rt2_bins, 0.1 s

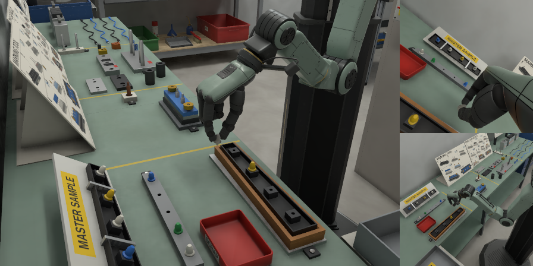R 407 -424 987, 3 -8 -100, 36 -93 9, 0, tips 20 42 148, 22 68 150, 8 54 76, -13 50 68. Base. Camera 1181 -484 1416, -88 2 -48, 3 100 0

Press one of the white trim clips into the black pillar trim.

0 121 137 126 128 128 128 254 128 128 128 128 128 128 128 128 128 128 128 128 128 128 128
